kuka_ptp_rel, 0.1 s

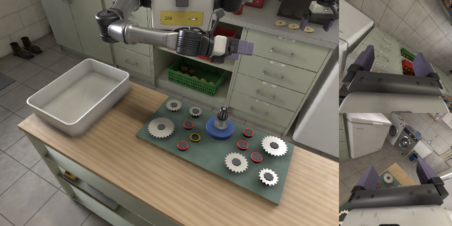R joints 93 7 -86 74 -27 33 -103, 552 209 403, -10 98 -18, 74 20 64, 94. L joints 66 131 -64 121 107 -88 -6, 163 603 311, 0 0 -100, 0 -100 0, 94. Torso joints 328. Base. Camera 1236 33 813, -69 -6 -72, -8 100 0

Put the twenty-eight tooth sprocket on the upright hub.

R: PTP_REL {A1 -0.26, A2 0.67, A3 -0.25, A4 1.12, A5 5.08, A6 -6.42, A7 2.20}
L: PTP_REL {A1 0.00, A2 0.05, A3 0.06, A4 0.05, A5 0.06, A6 -0.05, A7 0.01}
